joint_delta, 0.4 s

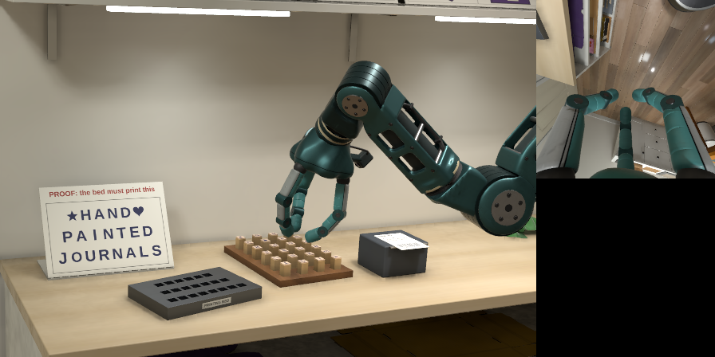R joints -37 30 104 -47 -110 -111, 507 218 284, 23 11 -97, -60 80 -5, 25, tips 0 -21 153, 18 10 153, -18 10 152. Torso joints 811. Base. Camera 3 1416 649, 41 -88 -22, -90 -43 5

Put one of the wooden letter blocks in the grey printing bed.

R507504491509505502501t500500500i501500500m499500500 B543500500
